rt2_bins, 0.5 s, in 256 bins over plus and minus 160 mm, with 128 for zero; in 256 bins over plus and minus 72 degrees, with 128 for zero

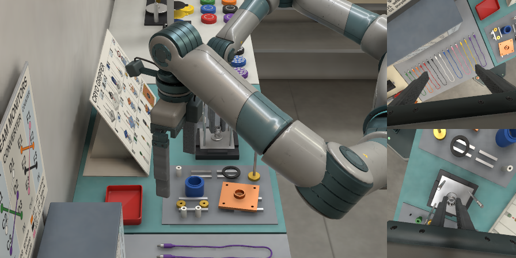R 569 -80 854, 0 0 -100, 81 58 0, 23. L 452 560 1212, 0 0 -100, 0 -100 0, 128. Base. Camera 105 1450 1979, 27 -77 -58, -94 -34 1

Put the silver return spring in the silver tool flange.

0 129 128 118 128 128 128 231 128 128 128 128 128 128 0 128 128 128
